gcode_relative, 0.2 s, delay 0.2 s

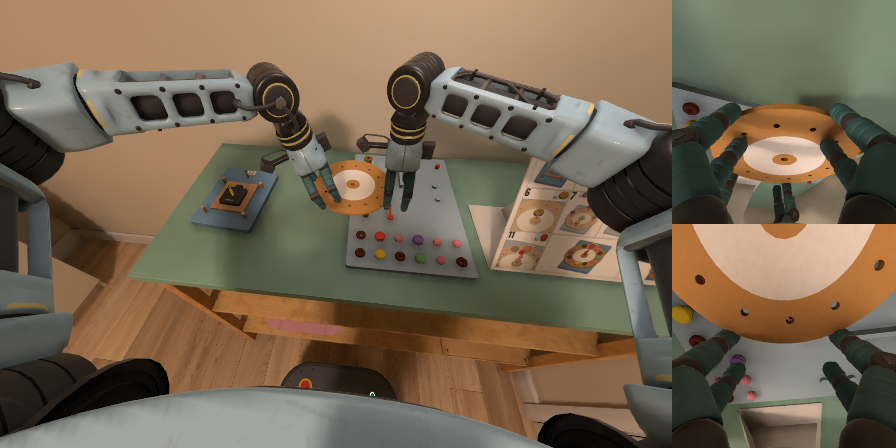R 513 -92 92, 0 -9 -100, 99 -12 1, 77, tips 19 -46 131, 19 47 131, -19 46 131, -19 -46 131. L 500 73 98, 12 -31 -94, 94 35 1, 76, tips 19 47 131, 19 -45 131, -19 -44 131, -19 44 131. Base. Camera 128 8 455, 60 6 -80, 11 -99 0

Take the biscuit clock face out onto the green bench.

T1 G91 G1 X-18.4 Y17.2 Z0.1 A-0.2 B0.2 C-0.3 S62.2
T1 M100 (index) 0.0 -1.3 0.0
T2 G91 G1 X-17.5 Y18.2 Z-0.3 A0.1 B-0.1 C-0.3 S73.4
T2 M100 (index) 0.0 -1.2 0.5
